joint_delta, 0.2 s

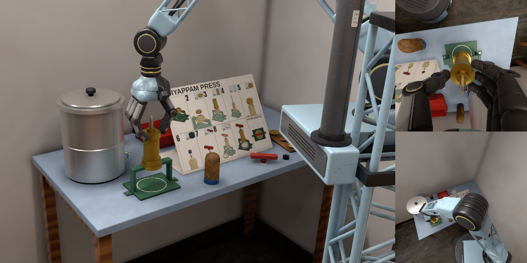R joints -48 39 13 104 -14 38 -36, 412 554 202, 0 0 -100, -26 97 -1, 52, tips 0 -36 175, 30 30 176, 0 39 178, -30 29 176. Torso joints 560. Camera -955 686 768, 90 -18 -38, -19 -98 3

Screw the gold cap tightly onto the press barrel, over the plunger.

R465496456498547498643485t500517496i500495500m500485497r500496500
